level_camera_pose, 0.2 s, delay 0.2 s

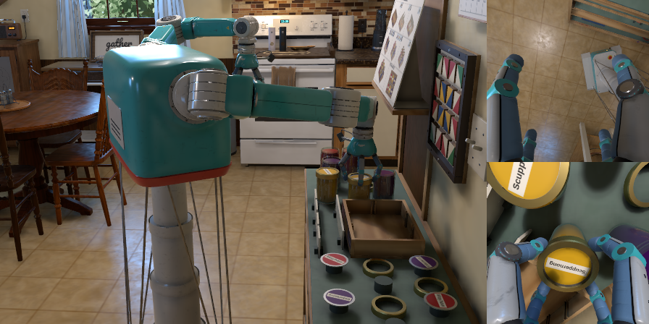R 336 578 1530, -1 100 0, 99 1 -17, 66, tips 0 -40 123, 40 0 123, 0 39 123, -39 0 123. L 6 379 1891, 0 100 0, 81 0 -58, 126, tips 0 73 123, 73 0 123, 0 -73 123, -73 0 123. Base. Camera 687, -1 32 95, 100 2 0
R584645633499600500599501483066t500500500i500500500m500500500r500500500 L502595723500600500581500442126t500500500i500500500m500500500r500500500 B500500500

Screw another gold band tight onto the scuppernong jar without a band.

R584648632499600501561501420051t500520495i473500492m500474492r526500492
